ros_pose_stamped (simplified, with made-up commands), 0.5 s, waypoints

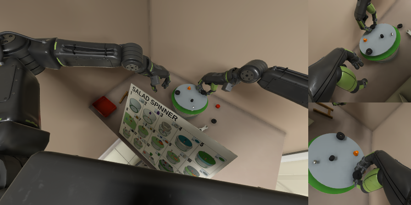R 505 -192 141, -1 0 -100, 67 74 -1, 17, tips 14 30 124, 24 63 125, 6 62 125, -10 41 58, -21 40 53. L 452 36 195, 1 0 -100, -67 74 -1, 34, tips 15 -23 124, 23 -71 125, 6 -71 125, -10 -40 66, -21 -39 60. Base. Head 9 56. Camera 94 10 602, 55 8 -83, 15 -99 0
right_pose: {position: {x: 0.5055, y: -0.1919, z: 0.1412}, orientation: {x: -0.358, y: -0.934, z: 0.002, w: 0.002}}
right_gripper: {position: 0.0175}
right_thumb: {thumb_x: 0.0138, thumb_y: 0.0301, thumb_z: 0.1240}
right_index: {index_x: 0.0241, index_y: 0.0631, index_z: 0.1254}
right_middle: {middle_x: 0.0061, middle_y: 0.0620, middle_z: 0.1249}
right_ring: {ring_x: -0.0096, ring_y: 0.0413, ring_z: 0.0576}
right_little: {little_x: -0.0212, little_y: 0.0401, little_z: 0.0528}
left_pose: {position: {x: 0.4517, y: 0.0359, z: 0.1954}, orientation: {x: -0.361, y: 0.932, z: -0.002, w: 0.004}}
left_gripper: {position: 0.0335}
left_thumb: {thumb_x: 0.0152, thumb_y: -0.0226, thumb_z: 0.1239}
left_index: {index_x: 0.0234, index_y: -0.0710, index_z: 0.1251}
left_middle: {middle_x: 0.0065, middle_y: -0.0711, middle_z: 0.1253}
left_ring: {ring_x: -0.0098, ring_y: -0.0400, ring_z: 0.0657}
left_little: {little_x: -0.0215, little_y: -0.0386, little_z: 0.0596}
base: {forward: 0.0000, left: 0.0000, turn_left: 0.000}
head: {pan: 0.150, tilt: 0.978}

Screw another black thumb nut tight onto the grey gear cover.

right_pose: {position: {x: 0.5061, y: -0.1909, z: 0.1418}, orientation: {x: -0.694, y: -0.720, z: 0.000, w: 0.004}}
right_gripper: {position: 0.0032}
right_thumb: {thumb_x: 0.0174, thumb_y: 0.0500, thumb_z: 0.1178}
right_index: {index_x: 0.0224, index_y: 0.0531, index_z: 0.1223}
right_middle: {middle_x: 0.0057, middle_y: 0.0525, middle_z: 0.1210}
right_ring: {ring_x: -0.0106, ring_y: 0.0423, ring_z: 0.0556}
right_little: {little_x: -0.0212, little_y: 0.0411, little_z: 0.0508}
left_pose: {position: {x: 0.4519, y: 0.0365, z: 0.1958}, orientation: {x: -0.361, y: 0.932, z: -0.002, w: 0.005}}
left_gripper: {position: 0.0338}
left_thumb: {thumb_x: 0.0158, thumb_y: -0.0229, thumb_z: 0.1239}
left_middle: {middle_x: 0.0065, middle_y: -0.0711, middle_z: 0.1249}
left_little: {little_x: -0.0212, little_y: -0.0386, little_z: 0.0597}
base: {forward: 0.0000, left: 0.0001, turn_left: 0.000}
